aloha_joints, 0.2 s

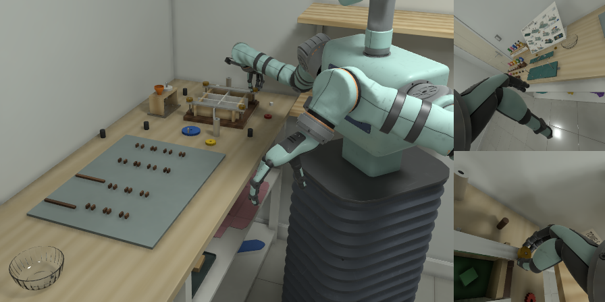R joints -25 44 65 76 60 -137 142, -55 -761 87, 0 2 -100, -95 -31 -1, 20, tips 13 23 104, 20 56 106, 5 55 105. L joints 72 88 -44 113 108 -93 73, 483 315 361, 0 0 -100, -100 0 0, 81, tips 13 10 103, 18 -89 104, 3 -90 105. Torso joints 294. Base. Camera 876 921 828, -38 -79 -48, -91 42 2
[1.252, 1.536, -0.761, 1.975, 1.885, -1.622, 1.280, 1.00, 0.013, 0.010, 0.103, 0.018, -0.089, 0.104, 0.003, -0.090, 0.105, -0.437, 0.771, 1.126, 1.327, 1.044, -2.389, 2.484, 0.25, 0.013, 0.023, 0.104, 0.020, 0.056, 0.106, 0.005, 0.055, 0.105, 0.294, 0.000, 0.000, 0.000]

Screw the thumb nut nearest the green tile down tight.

[1.252, 1.536, -0.761, 1.975, 1.885, -1.622, 1.280, 1.00, 0.013, 0.010, 0.103, 0.018, -0.089, 0.104, 0.003, -0.090, 0.105, -0.512, 0.750, 1.095, 1.401, 1.035, -2.261, 2.336, 0.23, 0.012, 0.023, 0.104, 0.019, 0.056, 0.106, 0.005, 0.056, 0.105, 0.294, 0.000, 0.000, 0.000]
